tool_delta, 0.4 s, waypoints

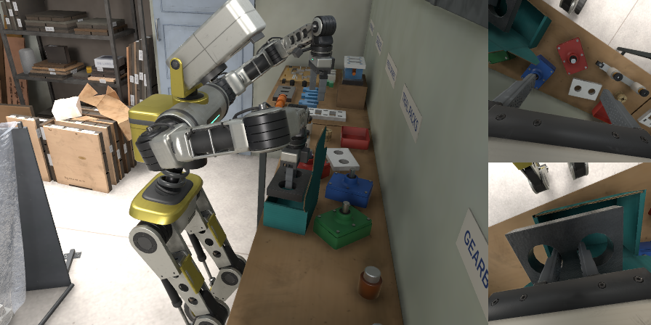R 146 577 954, -1 100 -1, 34 1 94, 28. L 249 382 1219, 0 100 0, -7 0 100, 110. Base. Camera 718, 1 47 88, 100 -1 0

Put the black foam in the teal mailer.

R493541519499500501499 L500500500500500500500 B500500500
